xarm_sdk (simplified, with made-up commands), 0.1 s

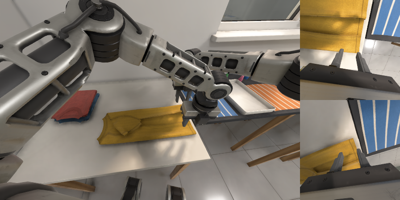R 515 -89 75, -13 -4 -99, 16 -99 2, 42. L 375 -114 75, 7 2 -100, 17 -99 -1, 40. Base. Camera 121 14 440, 70 12 -70, 17 -99 0
right.set_servo_cartesian([515.2, -88.8, 74.9, 178.8, 7.9, 9.1])
right.set_gripper_position(321)
left.set_servo_cartesian([374.9, -114.1, 74.9, -179.6, -4.3, 9.5])
left.set_gripper_position(306)
base.move(0.0, 0.0, 0.0)

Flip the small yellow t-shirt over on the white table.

right.set_servo_cartesian([514.9, -86.9, 64.9, 179.3, 7.9, 13.2])
left.set_servo_cartesian([377.0, -120.9, 64.9, -179.7, -4.8, 13.5])
